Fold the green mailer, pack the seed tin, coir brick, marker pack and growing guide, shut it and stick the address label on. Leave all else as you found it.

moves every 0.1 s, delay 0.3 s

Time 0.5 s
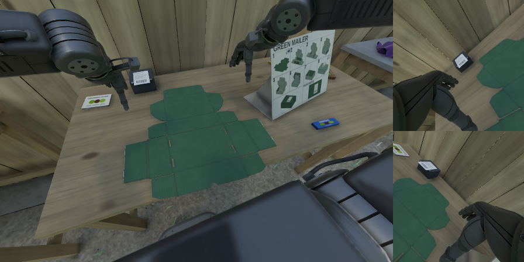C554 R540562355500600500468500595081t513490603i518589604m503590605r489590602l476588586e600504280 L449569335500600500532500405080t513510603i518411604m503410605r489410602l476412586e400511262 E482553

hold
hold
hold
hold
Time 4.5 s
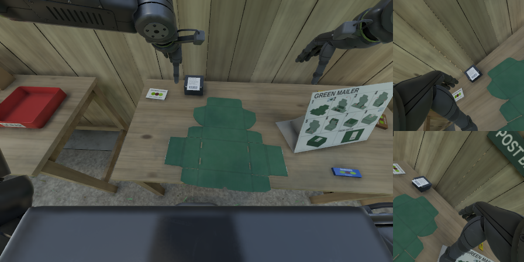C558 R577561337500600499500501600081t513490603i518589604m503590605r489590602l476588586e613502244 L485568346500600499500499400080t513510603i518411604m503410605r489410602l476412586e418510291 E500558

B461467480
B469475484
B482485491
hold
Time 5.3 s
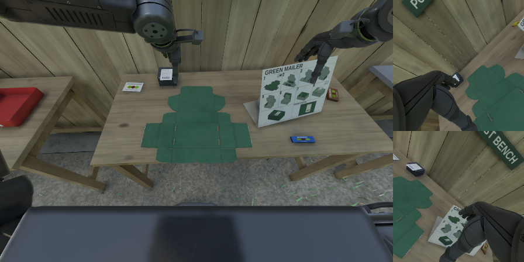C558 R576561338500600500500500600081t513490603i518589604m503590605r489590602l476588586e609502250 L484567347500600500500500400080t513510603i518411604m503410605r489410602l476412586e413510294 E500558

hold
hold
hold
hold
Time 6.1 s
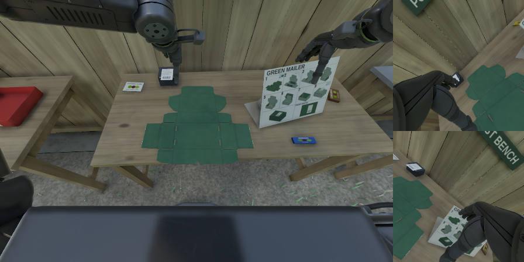C558 R577561337500600500500500600081t513490603i518589604m503590605r489590602l476588586e611502247 L485568346500600500500500400080t513510603i518411604m503410605r489410602l476412586e415510293 E500558

B503500500
B512500500
B525500501
B537499501
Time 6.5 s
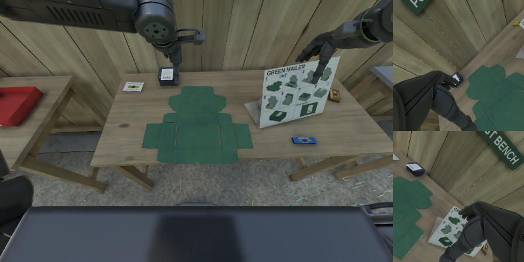C558 R577561337500600500500500600081t513490603i518589604m503590605r489590602l476588586e611502247 L485567346500600500500500400080t513510603i518411604m503410605r489410602l476412586e415510293 E500558

B542499501
B541499501
B532500501
B519500501
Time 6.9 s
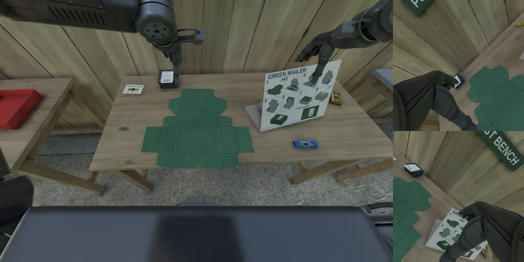C558 R577560338500600500500500600081t513490603i518589604m503590605r489590602l476588586e611502250 L485567347500600500500500400080t513510603i518411604m503410605r489410602l476412586e416510295 E500558

hold
hold
hold
hold
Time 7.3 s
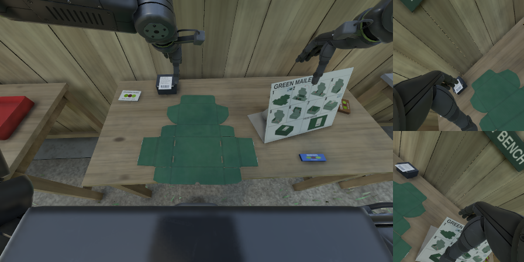C559 R577561336500600499500501600081t513490603i518589604m503590605r489590602l476588586e611502243 L485568345500600499500499400080t513510603i518411604m503410605r489410602l476412586e415509289 E500558

hold
hold
hold
hold
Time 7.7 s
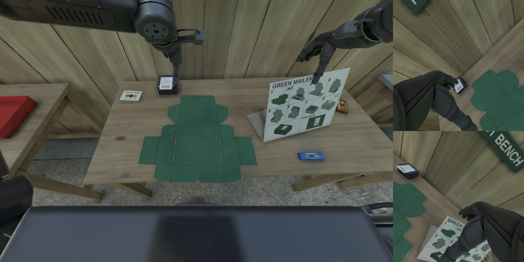C558 R577560337500600500500500600081t513490603i518589604m503590605r489590602l476588586e611502249 L485567346500600500500500400080t513510603i518411604m503410605r489410602l476412586e415510294 E500558

hold
hold
hold
hold
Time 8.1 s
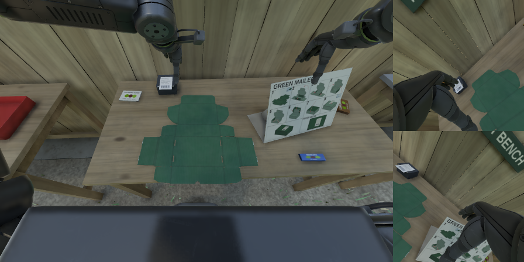C558 R577561337500600500500500600081t513490603i518589604m503590605r489590602l476588586e611502246 L485568346500600500500500400080t513510603i518411604m503410605r489410602l476412586e415510292 E500558

R509523490505497504500t500505501i500495501m500494500r500495500l500496502 L487520502506508497500t500495501i500505501m500506500r500506500l500504502
R518546480509493508500t500511501i500489501m500489500r500489500l500492504 L474540502511516495500t500489501i500511501m500511500r500511500l500508504
R523567472511492510500t500511501i500488501m500488500r500488500l500492504e542564466 L464558501515522493500t500489501i500512501m500512500r500512500l500508504
R522574470510492508500t500512500i500488500m500488500r500488500l500494503e531555469 L462563501517525492500t500488500i500512500m500512500r500512500l500506503
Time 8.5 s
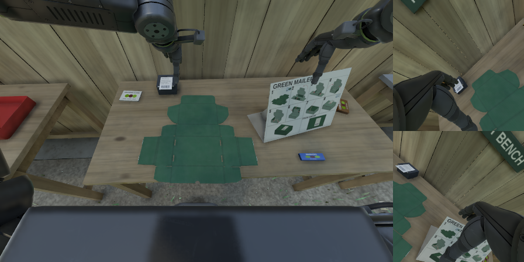C558 R577561337500600500500500600081t513490603i518589604m503590605r489590602l476588586e611502247 L485568346500600500500500400080t513510603i518411604m503410605r489410602l476412586e415510293 E500558

R520577471508492503500t500511500i500489500m500488500r500488500l501493503e518538477 L461565502517525491500t500489500i500511500m500512500r500512500l501507503
R518577473506492500500t500511500i500490500m500489500r500489500l501491502 L460566503518525491500t500489500i500510500m500511500r500511500l501509502
R510576481506489505500t500513500i500495500m500496500r500494500l500491501 L459567503518525491500t500488500i500505500m500504500r500506500l500509501
R501571490508486512500t500501500i500499500m500499500r500499500l500499500 L460566503518525492500t500499500i500501500m500501500r500501500l500501500
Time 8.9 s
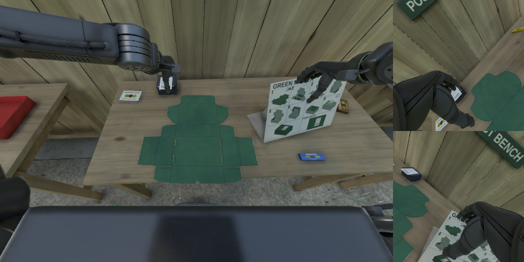C558 R584578331491599510493489599062t513502605i518576606m503577605r490577602l476580590e622518238 L476582348507599513481514403062t513498605i518424606m503423605r490423602l476420590e400522290 E500558

R490559502513485517500t500501500i500498500m500499500r500499500l500497500 L463561502516523493500t500498500i500502500m500501500r500501500l500503500
R481545511517485519500t501517496i500488498m500492499 L467555502514521494500t501483496i500512498m500507499
R474533517520486518500t500501500i500499500m500498500l500498500 L470550502513519494500t500499500i500501500m500502500l500502500
R468527521520486515500i500502500r500499500l500499500 L470548502512518495500i500498500l500501500
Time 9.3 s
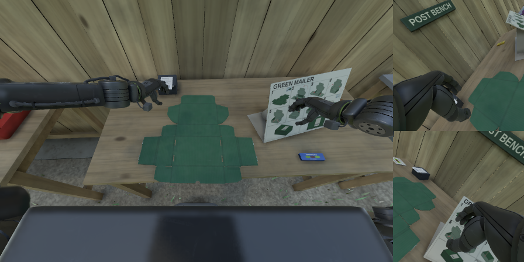C558 R588599325486598516485482597041t513514605i518567606m503568605r490567602l477570592e626529235 L466601350521594526460533414041t513487605i518433606m503432605r490433602l477430592e385544281 E500558

R465524524520487512500 L469547502511517495500
R462523528519487508500m500501500 L471548501510515495500i500498500
R456526533518484502500t500498500 L480552500508510496500
R450528538516480494500 L491557499
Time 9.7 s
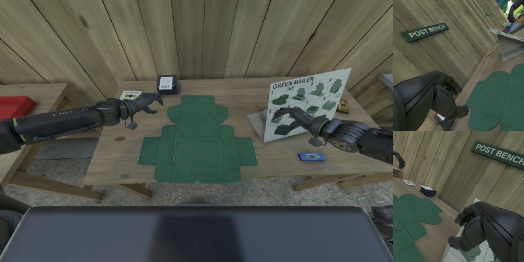C558 R580615330461587530474458587034t513518604i518564605m503565605r490567602l477569592e629548240 L456620352537586535443550435034t513483604i518436605m503435605r490433602l477431592e380564271 E500558

R444530542515476486500 L499560499
R446532541513476482500 L503557499
R460540529509483485500 L503540498
R477549515505491490500 L502521498
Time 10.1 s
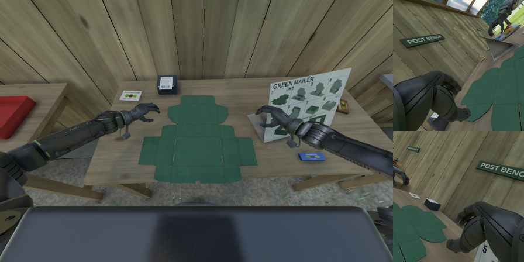C558 R567623341450577539462440571040t512513605i518566605m503566605r490566602l477568592e626570249 L449636353545581537437558448039t513486605i518434605m503434605r490433602l477432592e384582266 E500558

R490557503
R496555498e477533509
R498540497
hold
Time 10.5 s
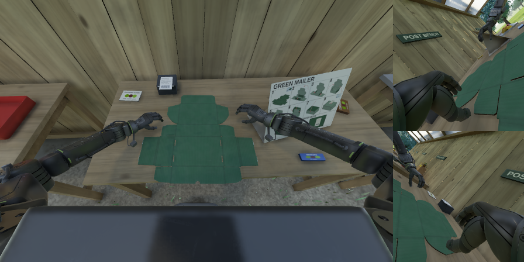C558 R552636351454581538439441553040t512513605i518566605m503566605r490566602l477568592e617580265 L450651352546581537438559449039t513486605i518434605m503434605r490433602l477432592e390592265 E500558

hold
R500501499500500500500
hold
hold
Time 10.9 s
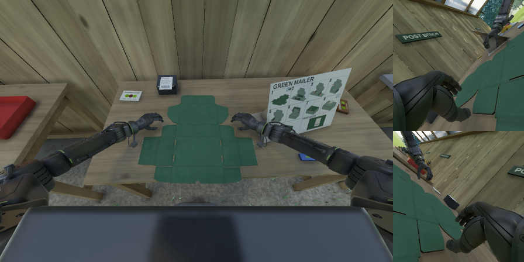C558 R551651351455581538438441552040t512513605i518566605m503566605r490566602l477568592e610589267 L450651352545581537438559449039t513486605i518434605m503434605r490433602l477432592e390593266 E500558

hold
hold
hold
R500498499
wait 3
R501509499 L502509499
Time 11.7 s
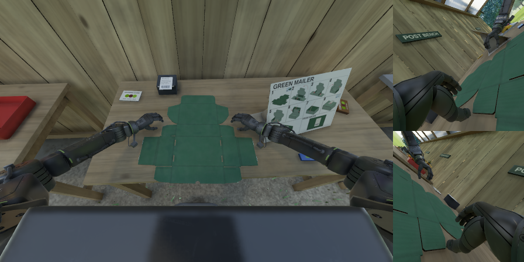C558 R551651351455581538438441552040t512513605i518566605m503566605r490566602l477568592e610589267 L450651352545581537438559449039t513486605i518434605m503434605r490433602l477432592e391593266 E500558

R501518500 L504517499
R500521500 L505520499
R499517500 L504516500
R495509499 L505509500
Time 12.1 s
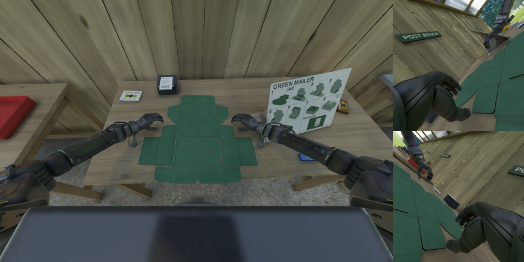C558 R551652352455581538438441552040t512513605i518566605m503566605r490566602l477568592e610589267 L450653352545581537438559449039t513486605i518434605m503434605r490433602l477432592e391593266 E500558

R493504499 L508504499
R490500499 L510501499
R489499499 L511500499t500501500
R490496499 L509496499
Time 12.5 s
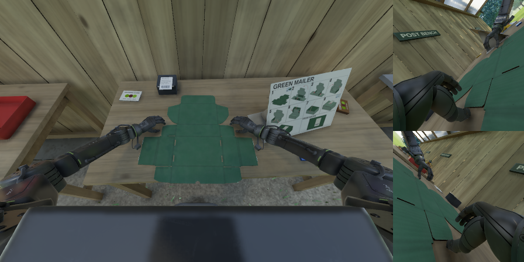C558 R551657352455581538438441552040t512513605i518566605m503566605r490566602l477568592e607593268 L451657352545581537438559449039t513486605i518434605m503434605r490433602l477432592e394597267 E500558

R494492499 L506492499
R496489499 L504489499
R496486499t503503500 L503486499
R495483499 L504483499t503497500
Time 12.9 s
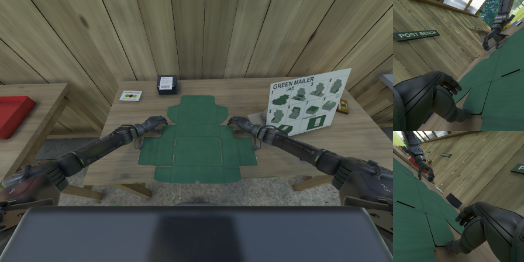C558 R548657352455581538438441552042t511511605i518566605m503566605r490566602l477568592e606594269 L454657352545581537437559448041t511488605i518434605m503434605r490433602l477432592e395597267 E500558

R494480499t504505500 L507480499t504496500
R489475499 L511475499t504495500
R483472499t505506500 L517471499t505494500
R475470499t506507500 L525470499t506492500
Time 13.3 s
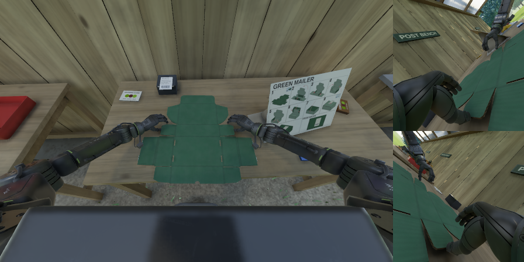C558 R547653352455581538438441552044t510510604i518566605m503566605r490566602l477568592e608592268 L455653352545581537437559449044t510491605i518434605m503434605r490433602l477432592e393595267 E500558

R468472499t507508500 L532472499
R460477500t508509500 L541478499t508490499
R454487500 L547486500t509490499
R453502502t508505500 L549502501t509492500
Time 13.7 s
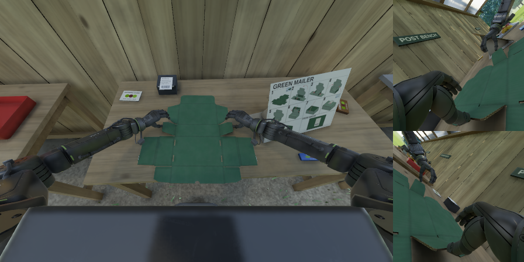C558 R542644352456581538438442552044t509509604i518566605m503566605r490566602l477568592e611588269 L460644353545581538437558448045t509492604i518434605m503434605r490433602l477432592e390591269 E500558

R455515501t505499500 L546515501t505499501
R461526500t501496500 L539526499t502503501
R468533498t497492501 L532533498t499508502
R476535499t495488502 L523535498t496512502
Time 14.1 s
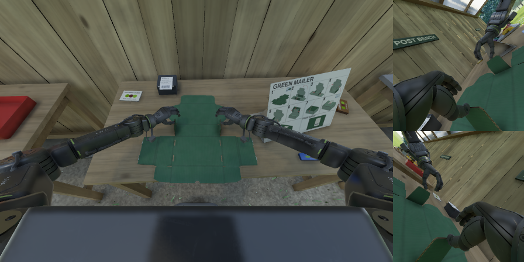C558 R528640352455581538438442552031t518522603i518566605m503566605r490566602l477568592e608588273 L474640353545581537437558448031t518478603i518434605m503434605r490433602l477432592e393590274 E500558

R483531499t495488502 L517532499t495513502
R489523499t496491501 L510523499t495509501
R495513498t496494500 L505512498t496507500
R505485499 L495484498t496505500
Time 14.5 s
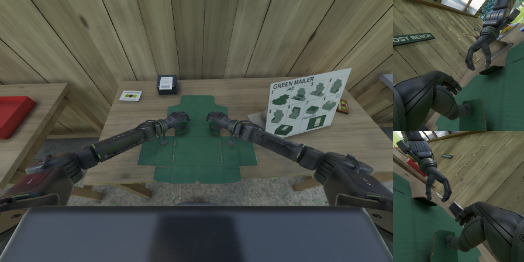C558 R518650352455581538438441552037t516516604i518566605m503566605r490566602l477568592e599598274 L484650352545581537438559449036t517483604i518434605m503434605r490433602l477432592e402599275 E500558

R515457498 L485457498
R527439493 L473439494
R537439485t500501500 L462440487t500499500
R549458473t501503500 L450458474t501497500
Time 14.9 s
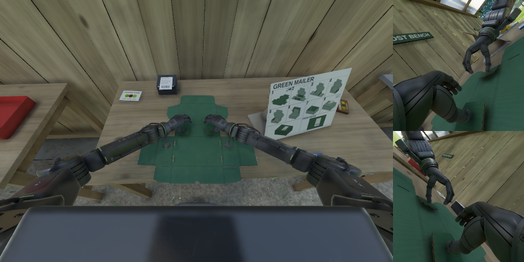C558 R517652352455581538438441552044t512510604i518566605m503566605r490566602l477568592e595601273 L485652352545581537438559449043t512490605i518434605m503434605r490433602l477432592e406603274 E500558

R557479461t501504500 L443479462t501496500
R553500447 L446499448t501497500
R544513437 L455512438
R533521429 L466521430
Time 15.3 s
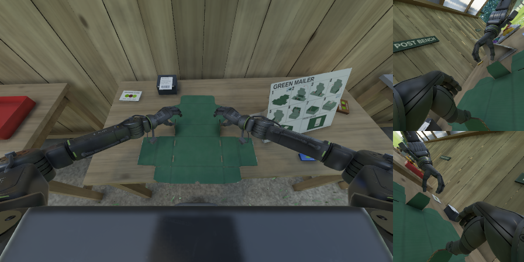C558 R527635348456581538438441552044t512510604i518566605m503566605r490566602l477568592e610587270 L475636349545581538438559448043t511490605i518434605m503434605r490433602l477432592e391588272 E500558

R526526426 L473526426
R522528424 L476528424
R520529424 L478529424e499503428
R519531428 L479531428
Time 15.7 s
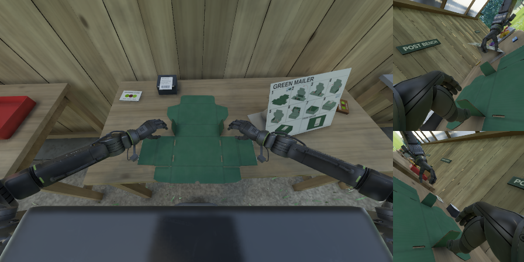C558 R542637331455581538438441552041t512513604i518566605m503566605r490566602l477568592e620584252 L460637332545581538438559448040t512487605i518434605m503434605r490433602l477432592e381586252 E500558

R517533435 L482534435
R512537454 L487537454
R506538473 L494538473
R501529489 L498528489
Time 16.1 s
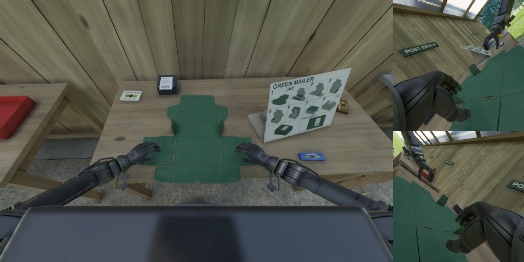C558 R549647305455581538438441552041t512513604i518566605m503566605r490566602l477568592e622583232 L452647306546581538438559449040t512487605i518434605m503434605r490433602l477432592e380587230 E500558

L500517497
hold
hold
Rt501497501 Lt500504500
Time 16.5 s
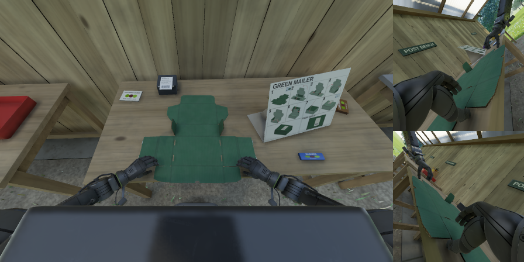C558 R551658296455581538438441552040t512514604i518566605m503566605r490566602l477568592e619587225 L450658297546581538438559449039t512486605i518434605m503434605r490433602l477432592e383591221 E500558

Rt501496501 Lt501505500
R497501501t501495501 L503501501t501506500
R491500501t501494501 L506500500t501507501
R487499501t501493500 L510499500t501507501
R485500501t502493500 L512500500t502507501
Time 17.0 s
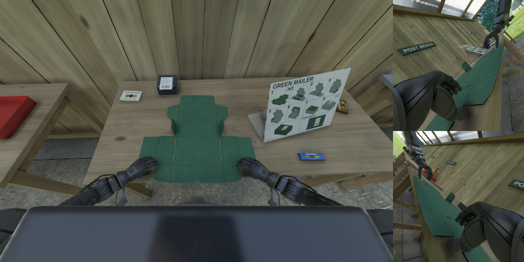C558 R551658296455581538438441552037t512516604i518566605m503566605r490566602l477568592e619587225 L450658297545581537437559449036t512483604i518434605m503434605r490433602l477432592e384591221 E500558

R488498500 L511499500
R492495500 L508496500t503506501
R495492500t503495501 L505492500t503506501
R496488500 L504488499
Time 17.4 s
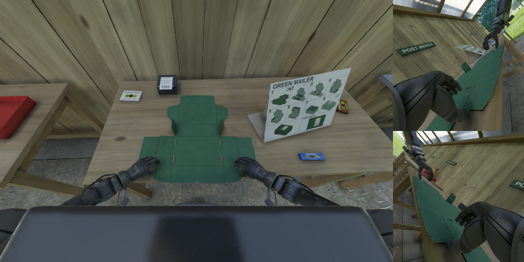C558 R548658296455581538438441552040t511514604i518566605m503566605r490566602l477568592e618589225 L452658297545581537437559449039t511486604i518434605m503434605r490433602l477432592e384592221 E500558

R496485499t503501500 L504485499t504501500
R495482499t503504500 L505482499t503498500
R492478499t503506500 L508478500t503496500
R487474500t503508500 L513474499t503493500
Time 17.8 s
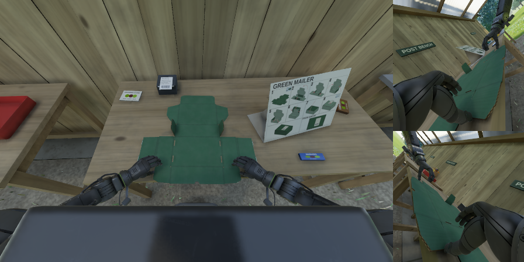C558 R546656296455581538438441552047t512507605i518566605m503566605r490566602l477568592e618588224 L454656296545581537437558449045t512493605i518434605m503434605r490433602l477432592e384592221 E500558

R480471500t503509500 L520471499t504491500
R472470500t505511500 L528470499t505489500
R464474500t507512500 L536474500t507487500
R456481501t508514500 L544481501t509485500
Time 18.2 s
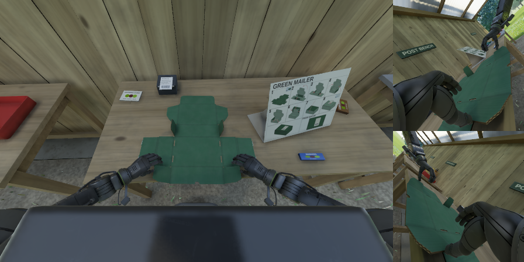C558 R544649296456581538438442552048t511505604i518566605m503566605r490566602l477568592e620586223 L456650296545581537437558449049t511496605i518434605m503434605r490433602l477432592e382589221 E500558

R453495502t510515500 L547495502t511483499
R453511504t510511500 L548512504t512484499
R458523505t505501500 L544524505t507496500
R464531502t501495501 L537531502t501503501
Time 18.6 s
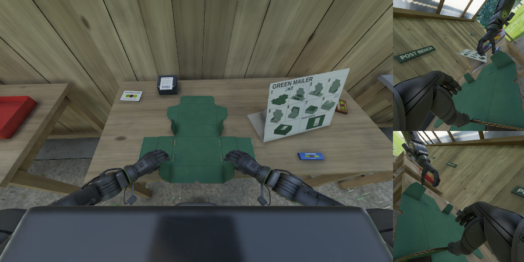C558 R533639296456582538437442552037t511516604i518566605m503566605r490566602l477568592e619587224 L468639297544582537437558449041t509488604i518434605m503434605r490433602l477432592e381588225 E500558

R471534500t497490502 L529534499t498509503
R479534499t494486503 L521533499t495513503
R485527499t495489501 L514527499t495511502
R492521499t496491500 L508520500t495509501
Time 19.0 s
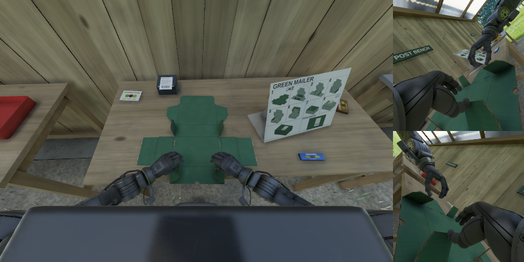C558 R520646296455581538438441553028t520525603i518566605m503566605r490566602l477568592e609600223 L481646296545581537438559448027t520474602i518434605m503434605r490433602l477432592e389600226 E500558

R500499500t496493500 L500500500t495508500
R510468500t497495500 L490469500
R523445503 L478445503t497504500
R535437509 L465437509
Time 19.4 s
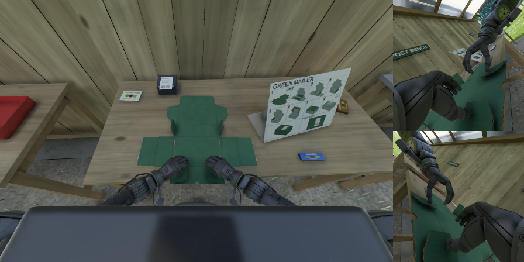C558 R515655296455581538438441552040t514513604i518566605m503566605r490566602l477568592e603607223 L486655296545581538438559449039t515486605i518434605m503434605r490433602l477432592e396607225 E500558

R547450519t500502500 L453449519t500499500
R558470530t501503500 L442470531500500500500t501497500
R566493537 L434493539t501496500
R571510540t501502500 L430511541
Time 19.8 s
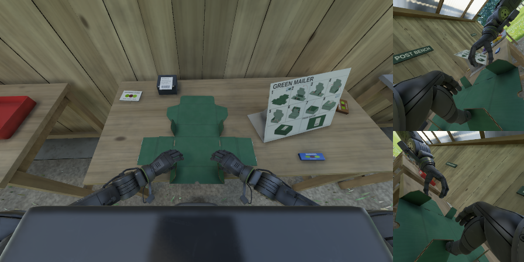C558 R523639298455581538438441552044t512509604i518566605m503566605r490566602l477568592e610599224 L478639298545581537438559448044t511491605i518434605m503434605r490433602l477432592e388599227 E500558

R572522538 L428522539
R572528536t500501500 L428529536e496492513
R572532534 L429532535
R571535533 L430535534
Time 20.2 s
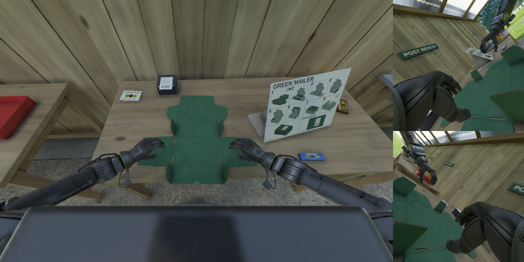C558 R543637309455581538438441552041t513512604i518566605m503566605r490566602l477568592e622582233 L457637309545581537438559448040t512487605i518434605m503434605r490433602l477432592e378584233 E500558

R559537527 L442537528
R538540518 L462540518
R518534508 L481534509
R505523502 L494522502
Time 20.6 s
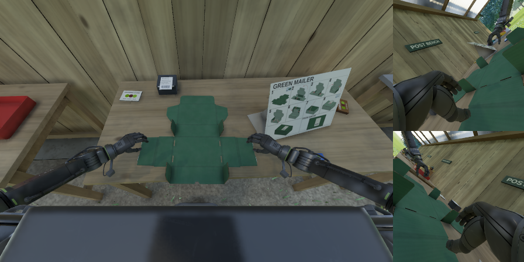C558 R566647320454580538439441552041t513513605i518566605m503566605r490566602l477568592e624578241 L435647321546581537438559449040t512487605i518434605m503434605r490433602l477432592e377583238 E500558

hold
R500503499 L500503499
L500501499
hold
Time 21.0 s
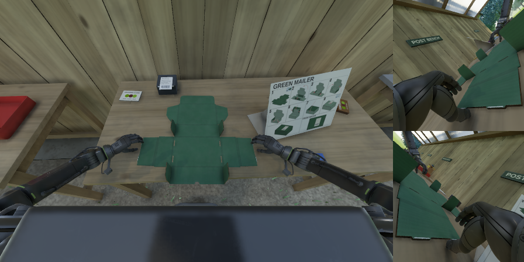C558 R573657323455581538438441552041t513513605i518566605m503566605r490566602l477568592e620585244 L427657324546581537438559449040t512487605i518434605m503434605r490433602l477432592e381590241 E500558

Lt501501500
hold
R497500499 L503500498t501502500
R491501498 L506501497
R487501497 L510501496
R486501497t501498500 L512501497
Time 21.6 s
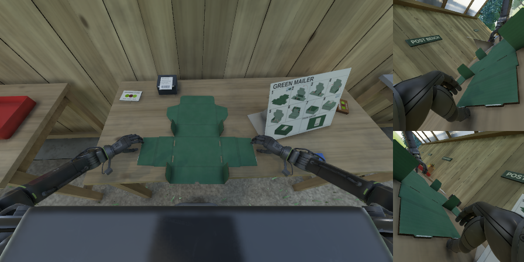C558 R573658324455581538438441552040t512514604i518566605m503566605r490566602l477568592e620586245 L427658325545581537438558448039t512486604i518434605m503434605r490433602l477432592e381590242 E500558

R488498498 L511499498t501503500
R492495499 L508495499
R495491499 L505491499
R496488499 L504488499t503501500
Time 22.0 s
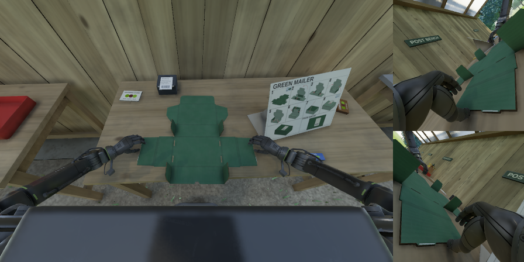C558 R570658323455581538438441552039t512514604i518566605m503566605r490566602l477568592e620586244 L430658324545581537437558448038t512485604i518434605m503434605r490433602l477432592e382590241 E500558

R496484499t503502500 L504484499
R494481499t504503500 L505481499t503497500
R491477499t505505500 L509477499t504495500
R485472499t505507501 L515472499t505494501
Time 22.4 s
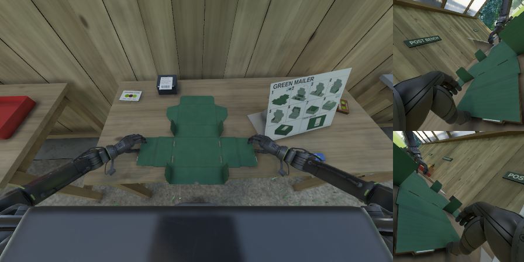C558 R568655323455581538438442552044t510509604i518566605m503566605r490566602l477568592e620585243 L432655324545581537437558448044t511491604i518434605m503434605r490433602l477432592e381589241 E500558

R478470499t506509501 L522470499t506492501
R471469499t508511500 L529470499t507489501
R465473499t509514500 L535474499t510486500
R460479500t511515500 L540479499t511484500
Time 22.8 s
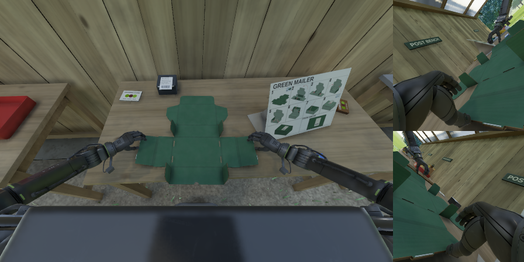C558 R566648323456581538438442552048t508505604i518566605m503566605r490566602l477568592e623581243 L434648324544581537437558448048t508496604i518434605m503434605r490433602l477432592e378585240 E500558

R457488501t512515499 L543488500t513482499
R458496503t511511499 L543496502t513485499
R468487503t503501500 L533486503t505496500
R483464500t496494501 L518461500t497505501
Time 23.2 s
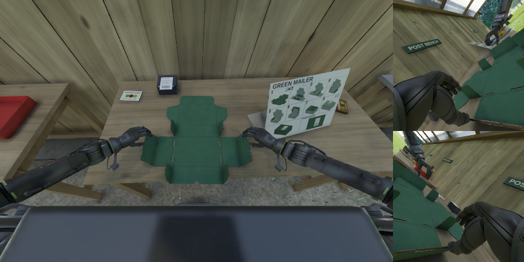C558 R555639323456582538437442552038t511515604i518566605m503566605r490566602l477568592e624577244 L444639324544582537436557448040t509488604i518434605m503434605r490433602l477432592e377581243 E500558

R492452500500498500500t494493501 L505449495503501500500t494508501
R498456504498495498500t495494500 L499455490507502502500
R499469510496492496500 L499470487510503504500
R500480515495491495500 L500483485513504506500
